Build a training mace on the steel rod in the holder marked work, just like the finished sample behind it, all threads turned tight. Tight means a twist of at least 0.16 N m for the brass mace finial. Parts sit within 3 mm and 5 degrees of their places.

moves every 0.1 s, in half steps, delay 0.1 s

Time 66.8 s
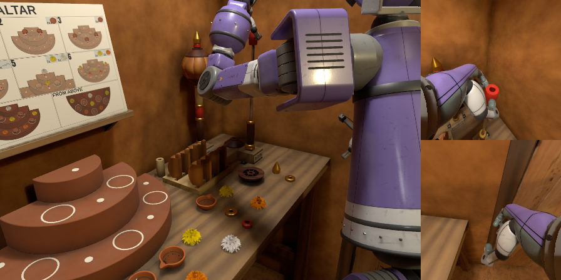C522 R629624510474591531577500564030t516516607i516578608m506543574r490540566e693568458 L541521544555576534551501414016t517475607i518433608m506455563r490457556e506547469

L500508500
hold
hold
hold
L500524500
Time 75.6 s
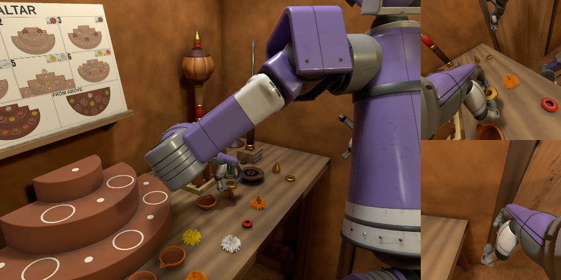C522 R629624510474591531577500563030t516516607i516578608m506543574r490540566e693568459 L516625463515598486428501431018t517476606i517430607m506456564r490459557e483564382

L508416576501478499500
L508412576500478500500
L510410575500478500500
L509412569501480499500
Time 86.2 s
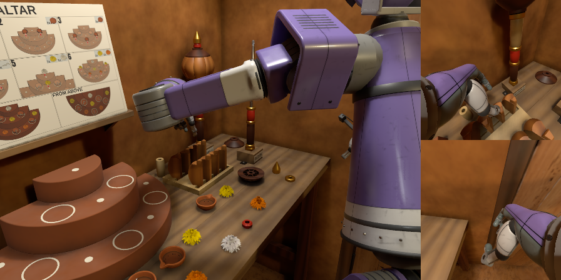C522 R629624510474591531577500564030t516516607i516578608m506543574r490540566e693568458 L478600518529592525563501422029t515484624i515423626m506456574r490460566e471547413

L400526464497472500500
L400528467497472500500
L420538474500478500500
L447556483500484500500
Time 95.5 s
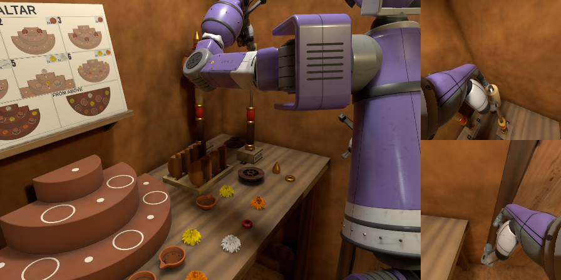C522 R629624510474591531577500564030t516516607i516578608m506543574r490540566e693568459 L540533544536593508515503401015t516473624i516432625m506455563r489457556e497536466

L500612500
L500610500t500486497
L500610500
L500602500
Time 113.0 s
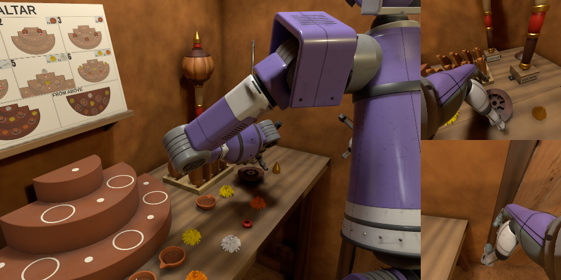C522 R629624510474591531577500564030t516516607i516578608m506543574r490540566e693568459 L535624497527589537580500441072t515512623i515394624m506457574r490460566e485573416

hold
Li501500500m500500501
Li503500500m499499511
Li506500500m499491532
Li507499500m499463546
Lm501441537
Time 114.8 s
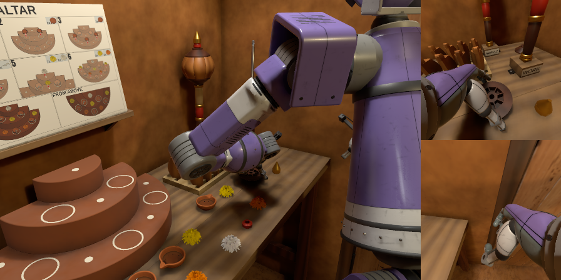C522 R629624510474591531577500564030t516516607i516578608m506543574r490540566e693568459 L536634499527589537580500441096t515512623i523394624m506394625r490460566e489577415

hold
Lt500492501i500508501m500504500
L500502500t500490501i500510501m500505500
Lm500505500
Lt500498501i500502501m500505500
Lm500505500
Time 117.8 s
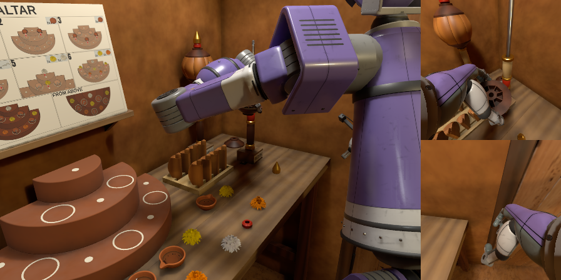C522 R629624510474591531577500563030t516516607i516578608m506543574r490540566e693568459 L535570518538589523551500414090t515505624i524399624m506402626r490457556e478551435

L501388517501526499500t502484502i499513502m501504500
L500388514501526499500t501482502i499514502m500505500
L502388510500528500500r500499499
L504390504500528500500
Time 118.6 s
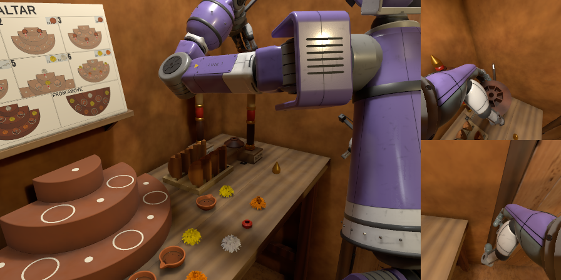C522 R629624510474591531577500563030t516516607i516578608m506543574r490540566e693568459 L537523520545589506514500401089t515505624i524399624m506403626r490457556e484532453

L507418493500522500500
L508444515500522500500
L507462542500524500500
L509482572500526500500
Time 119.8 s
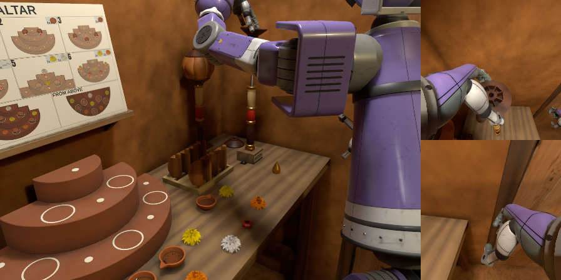C522 R629624510474591531577500564030t516516607i516578608m506543574r490540566e693568459 L541512543543589487473499404089t515505624i524399624m506403626r490457556e504519472

hold
hold
hold
L497500500501500499500
L497504500500500492500
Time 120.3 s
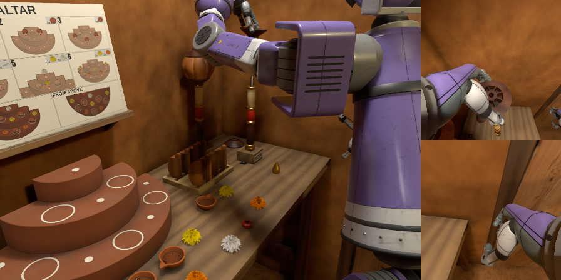C522 R629624510474591531577500564030t516516607i516578608m506543574r490540566e693568459 L541512543543589488474500404089t515505624i524399624m506403626r490457556e504519472

L497508500497500486500
L497510500497500489500
L499510499498500493500
L501510499e490506493
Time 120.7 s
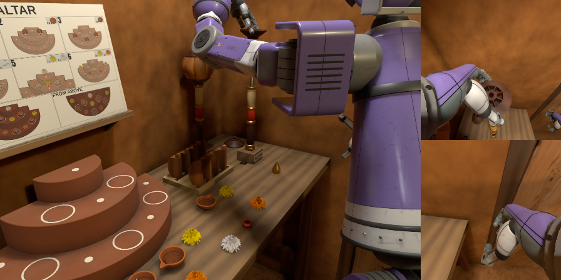C522 R629624510474591531577500564030t516516607i516578608m506543574r490540566e693568459 L540513543549586487474500404089t515505624i524399624m506403626r490457556e503521471

L500512500
L500510500
L500512500
L500512500
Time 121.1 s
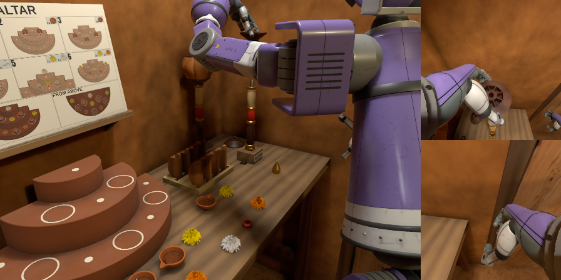C522 R629624510474591531577500564030t516516607i516578608m506543574r490540566e693568459 L541515543551585487474501404089t515505624i524399624m506403626r490457556e501523470

L500510500
L500510500
L500510500
L500512500
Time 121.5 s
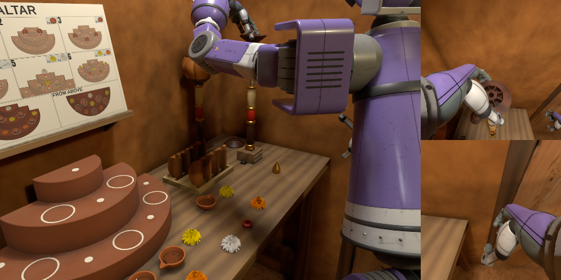C522 R629624510474591531577500564030t516516607i516578608m506543574r490540566e693568459 L541518543551585487474500404089t515505624i524399624m506403626r490457556e501525470

L500510500
hold
hold
hold
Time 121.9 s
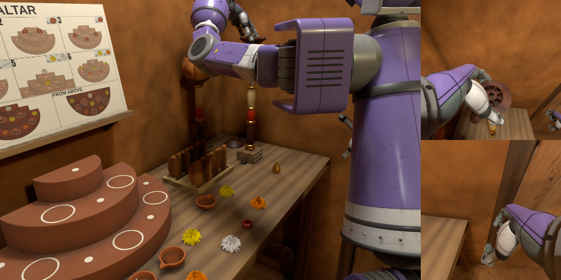C522 R629624510474591531577500564030t516516607i516578608m506543574r490540566e693568459 L541520543551585487474500404089t515505624i524399624m506403626r490457556e500526470

L500526500
L500556500
L500588500
L499604501
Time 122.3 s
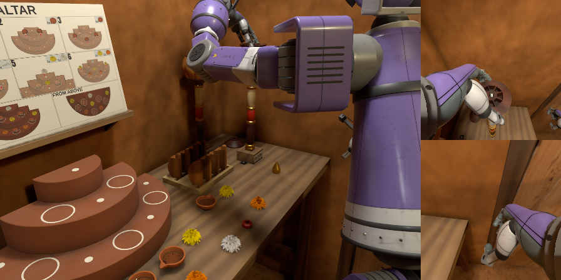C522 R629624510474591531577500564030t516516607i516578608m506543574r490540566e693568459 L541530543550585487474500404089t515505624i524399624m506403626r490457556e498533468

L500612500i498514502m501503500
L500610500
L500586500
L500562500
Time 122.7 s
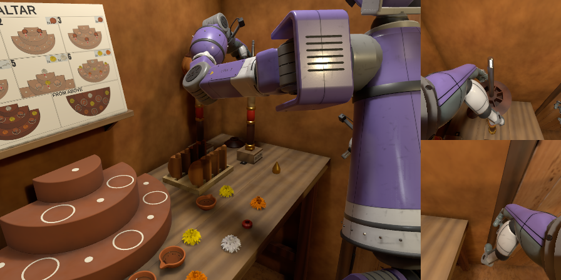C522 R629624510474591531577500564030t516516607i516578608m506543574r490540566e693568459 L541550543550585487474500404089t515505624i523399624m506403626r490457556e496544464

L500528500
hold
L500500500
hold
Lt501486502i499510502
L500500500t500495501i500503501m500501500
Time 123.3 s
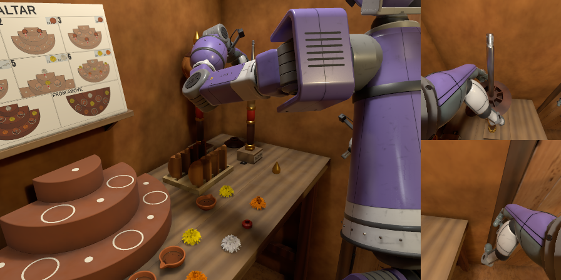C522 R629624510474591531577500564030t516516607i516578608m506543574r490540566e693568459 L541556543551585487474500404089t515505624i523399624m506403626r490457556e496549461

Lt500501500i500499500m500499500
L500502500t500501500i500499500m500499500
Lt500502500i500499500m500498500
Lt500502500i500498500m500497500
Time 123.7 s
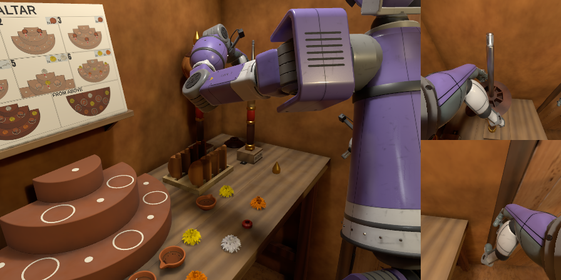C522 R629624510474591531577500564030t516516607i516578608m506543574r490540566e693568459 L541556543551585487474500404094t515508624i524397624m506401626r490457556e496549461

Lt500504499i499496500m500494500r500501501
Lt500505499i500496500m500494500r500501505
Lt500503499i500499500m500495500r500503507
Lr500502507
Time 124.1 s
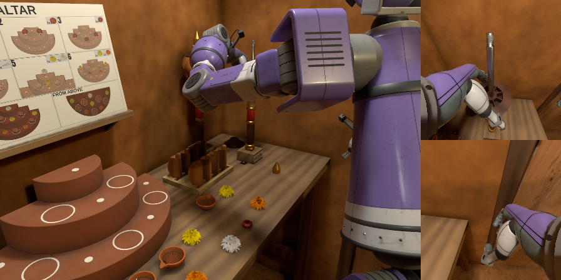C522 R629624510474591531577500564030t516516607i516578608m506543574r490540566e693568459 L541556543551585487474500404096t515512623i524392624m506395626r490458559e496549461

L500498500r500501505
L499494501i500499500
L494482500
L487468502r500500501
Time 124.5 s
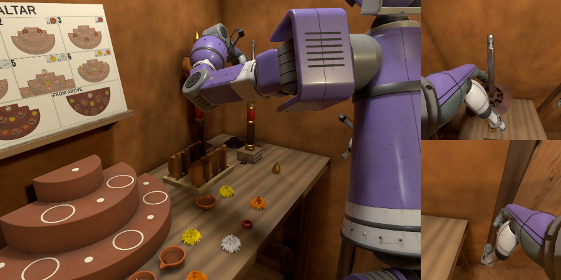C522 R629624510474591531577500564030t516516607i516578608m506543574r490540566e693568459 L540555543551585487474500404096t515512623i524395624m506394626r490459565e496549462

L472456507
L459452511
L455460513
L459470511
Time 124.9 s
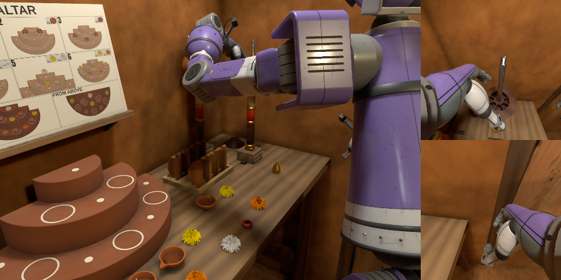C522 R629624510474591531577500564030t516516607i516578608m506543574r490540566e693568459 L534546545551585487474500404096t515512623i524394624m506394626r490460566e496543464

L478484506
L493494502
hold
hold
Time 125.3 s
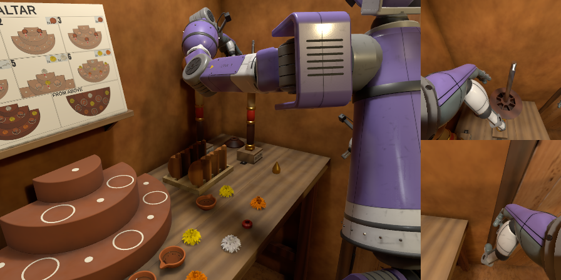C522 R629624510474591531577500564030t516516607i516578608m506543574r490540566e693568459 L530543546551585487474500404096t515512623i524394624m506394626r490459566e496539465

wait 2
Li498500500m500508500
Li496500500m499536493
Li493500500m499556471
Li494501500m500549455
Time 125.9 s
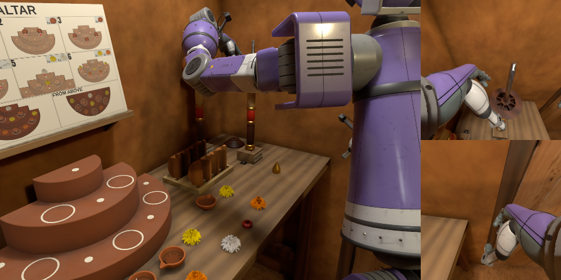C522 R629624510474591531577500564030t516516607i516578608m506543574r490540566e693568459 L530543546551585487474500404091t515512623i521394624m505419622r490459566e496539465

Lm501525462
Lm501507481
Lm501502493
Lm500500495
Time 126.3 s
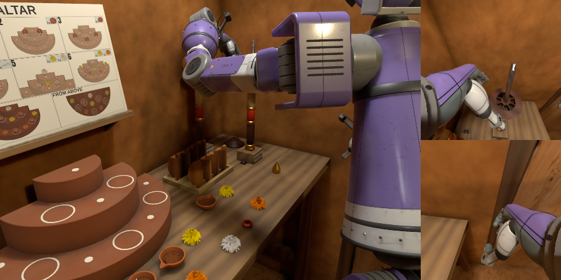C522 R629624510474591531577500564030t516516607i516578608m506543574r490540566e693568459 L530543546551585487474500404072t515512623i516395624m506456579r490459566e496539465

Lm500500496
L494492492500496500500t500488502i499505502
L485478478500490497500t500483502i499511502
L472466457498482496500t500484501i500511501e456500456
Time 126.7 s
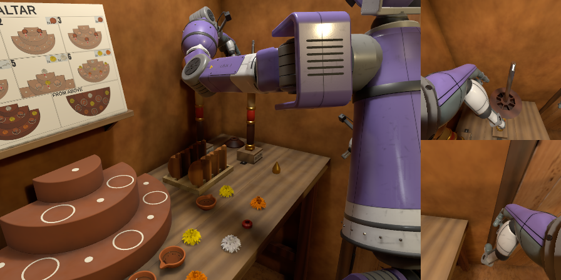C522 R629624510474591531577500564030t516516607i516578608m506543574r490540566e693568459 L529541544551585488477501403059t515502624i515401625m506456575r490459566e494539463

L458456433498472493500t500488500i500512500
L448460418498466490500t500489500i500510500
L445472413500466489500t500486500i500511500
L443494411500464489500t500487500i500511500
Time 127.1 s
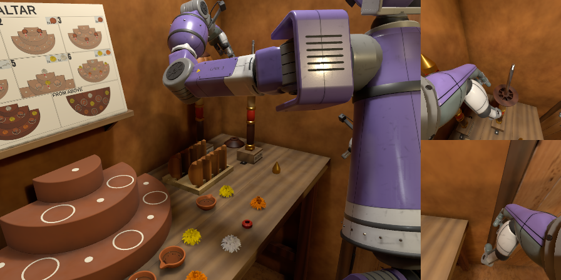C522 R629624510474591531577500564030t516516607i516578608m506543574r490540566e693568459 L520534532557582499496501400039t515489625i515414626m506456575r490459566e484540452

L443516408500464489500t500490500i500510500
L451528418500470492500t500492500i500512500e449480356
L461530436500478492500t500501500i500503500m500500499e462444365
L470534450500482494500t501494499i501508499m500500498r500500499e473408368
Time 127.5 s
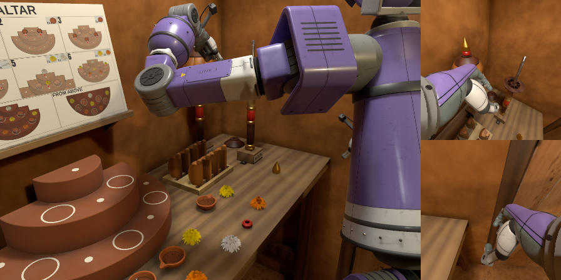C522 R629624510474591531577500564030t516516607i516578608m506543574r490540566e693568458 L509537515561578513520501402019t515476625i515427626m506457575r490459566e471540424

L476538453500482494500t500498500i500504500m500499500r500501500e492358377
L473548447500478494500t500496499i500507499m500500499r500500499e515340391
L464556442503474494500t499500500i499501500m500500501r500500501
L458568439504470493500
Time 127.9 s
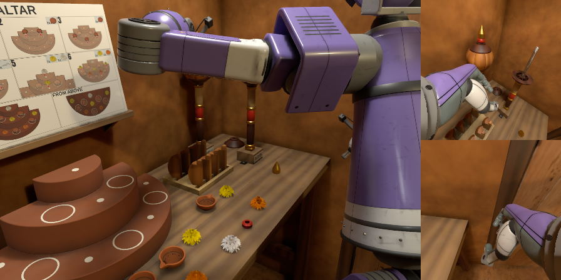C522 R629624510474591531577500564030t516516607i516578608m506543574r490540566e693568458 L504546504561576523535500406014t515473624i516433625m506456573r490460565e469513399

L460580438504468490500
L463588440504466490500
L468592443504466493500e531414526
L474594446505468494500e519430559
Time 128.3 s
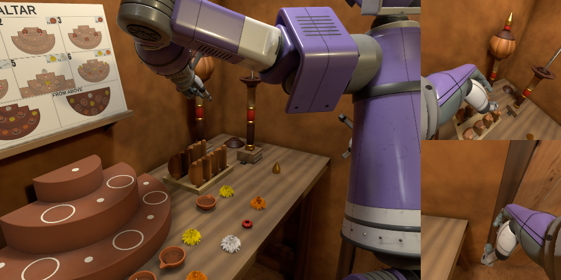C522 R629624510474591531577500564030t516516607i516578608m506543574r490540566e693568459 L495566490558570541558500419015t515474624i515432625m506457574r490460566e478491389

L472592451505468494500e499480557
L472598451505468494500
L475598457505470494500
L483600468506474497500
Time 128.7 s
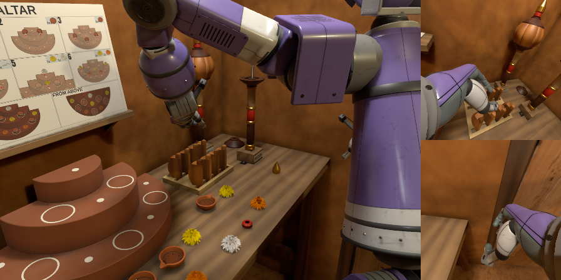C522 R629624510474591531577500564030t516516607i516578608m506543574r490540566e693568459 L489583482551566555573500432015t515474624i515432625m506457574r490460566e477491398

L492598482504482498500
L498588493501488499500
L503566503
L504540504
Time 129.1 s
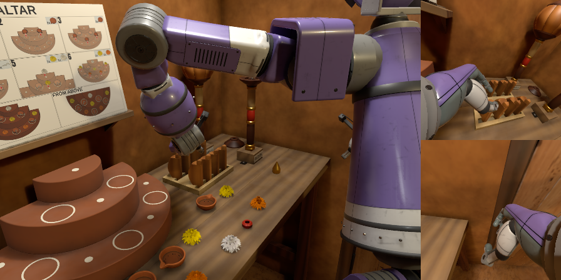C522 R629624510474591531577500564030t516516607i516578608m506543574r490540566e693568459 L488602479545564562581500441015t515474624i515432625m506457574r490460566e470509401

hold
hold
hold
hold
L502516507i500501500
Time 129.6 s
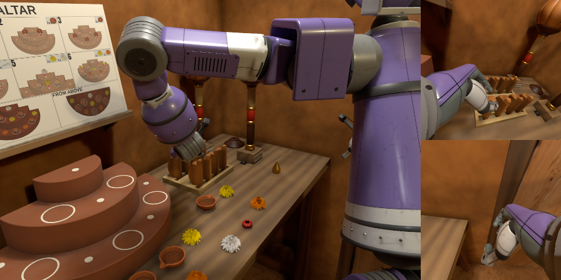C522 R629624510474591531577500564030t516516607i516578608m506543574r490540566e693568459 L488606479545564562581500441015t515474624i515432625m506457574r490460566e469514401

L506530514t501496499i501505499m500500499r500500499
L509534514t500499500i500502500m500500501
L507530510t500496499i500504499m500500499
L504518507t501492498i501508498m500500497r500500498
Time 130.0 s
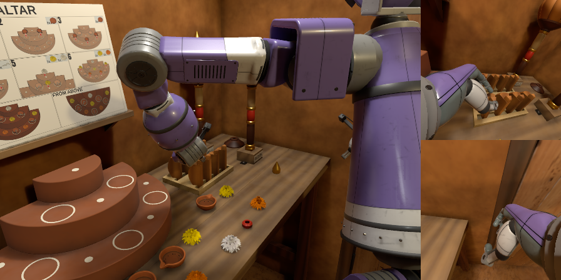C522 R629624510474591531577500564030t516516607i516578608m506543574r490540566e693568459 L489611481545564562581500441011t515472624i516435625m506457574r490460566e468521401

Lt500501500i500501500m500499500r500500501
Lt500497500i500503500m500499500r500500499
Lt500505502i499495502m500500502r500500501
Lt500503501i499496501
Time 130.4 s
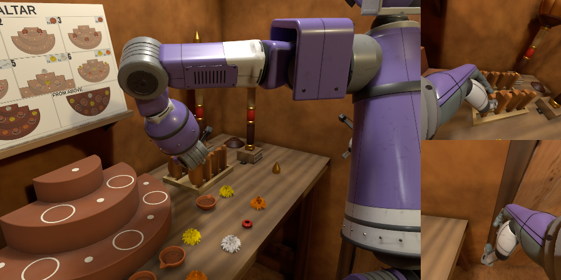C522 R629624510474591531577500564030t516516607i516578608m506543574r490540566e693568459 L490613482545564562581500441008t515469623i516438625m506456573r490460565e468524401

Lt500498501i500502501r500500501
Lt500495500i501506500
hold
Lt500495500i501506500
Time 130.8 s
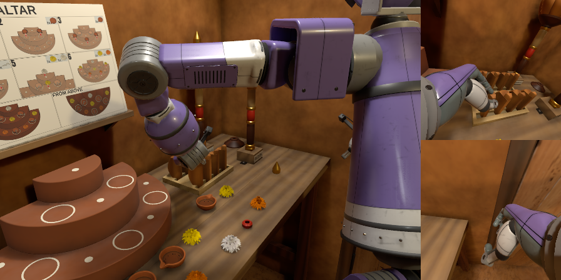C522 R629624510474591531577500564030t516516607i516578608m506543574r490540566e693568459 L490613482545564562581500441006t515469624i516438626m506456574r490460566e468524401

Lt500498499i500504499
Lt500492498i501509497m500500499r500500499
Lt501486495i502514494m500500497r500500497
Lt502483494i503515494
